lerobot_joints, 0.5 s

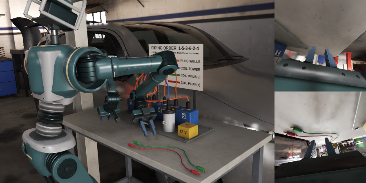R joints 94 32 -131 113 88 -98 14, 306 -283 874, -27 -67 -70, 93 -37 0, 31. L joints 93 -14 -127 102 91 -99 8, 301 63 872, 22 69 -69, -95 30 0, 31. Torso joints 421. Base. Camera -501 -1123 1330, 65 73 -22, 74 -67 -5
{"right_j1.pos": 93.7, "right_j2.pos": 32.1, "right_j3.pos": -130.5, "right_j4.pos": 113.5, "right_j5.pos": 87.7, "right_j6.pos": -98.0, "right_j7.pos": 13.7, "right_grip.pos": 29, "left_j1.pos": 92.6, "left_j2.pos": -13.6, "left_j3.pos": -126.6, "left_j4.pos": 102.5, "left_j5.pos": 90.8, "left_j6.pos": -99.0, "left_j7.pos": 7.7, "left_grip.pos": 29, "t1.pos": 421.1, "forward.pos": 0.0, "left.pos": 0.0, "turn_left.pos": 0.0}

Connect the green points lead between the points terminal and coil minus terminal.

{"right_j1.pos": 93.7, "right_j2.pos": 32.1, "right_j3.pos": -130.6, "right_j4.pos": 113.5, "right_j5.pos": 87.7, "right_j6.pos": -97.9, "right_j7.pos": 13.7, "right_grip.pos": 29, "left_j1.pos": 92.5, "left_j2.pos": -13.6, "left_j3.pos": -126.6, "left_j4.pos": 102.4, "left_j5.pos": 90.8, "left_j6.pos": -99.0, "left_j7.pos": 7.6, "left_grip.pos": 29, "t1.pos": 421.1, "forward.pos": -10.2, "left.pos": -70.0, "turn_left.pos": -0.1}
